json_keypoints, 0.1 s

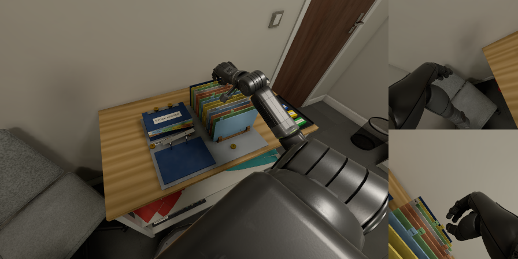R 489 -533 252, 53 -34 -77, 84 11 53, 7, tips 15 36 124, 24 58 126, 6 58 125, -10 40 66, -21 39 60. L 525 172 441, 0 0 -100, -100 0 0, 96, tips 15 12 123, 21 -106 124, 4 -106 125, -13 -107 122, -28 -104 102. Base. Head -38 50. Camera 53 -49 663, 50 -40 -77, -62 -79 0
{"right": {"points": [424.8, -491.7, 344.9, 477.5, -534.3, 245.0, 499.9, -531.5, 259.2], "thumb": [15.1, 36.2, 124.1], "index": [24.0, 57.9, 125.6], "middle": [6.1, 57.9, 125.2], "ring": [-9.7, 40.4, 66.2], "little": [-21.5, 39.3, 60.0]}, "left": {"points": [524.7, 171.9, 561.4, 466.7, 171.9, 441.4, 582.7, 171.9, 441.4], "thumb": [15.1, 12.0, 123.1], "index": [21.1, -105.7, 124.2], "middle": [4.0, -106.2, 125.3], "ring": [-12.5, -106.9, 121.5], "little": [-28.1, -104.4, 102.2]}, "base": [0.0, 0.0, 0.000], "head": [-0.664, 0.873]}

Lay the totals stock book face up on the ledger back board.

{"right": {"points": [401.5, -517.8, 325.7, 435.3, -540.4, 212.0, 459.8, -542.7, 222.9], "thumb": [15.2, 36.0, 124.2], "index": [23.7, 58.1, 125.3], "middle": [6.1, 58.2, 125.0], "ring": [-9.7, 40.4, 66.5], "little": [-21.3, 38.8, 59.8]}, "left": {"points": [524.7, 172.2, 561.0, 466.7, 172.1, 441.1, 582.7, 172.2, 441.0]}, "base": [0.0, -0.2, 0.000]}
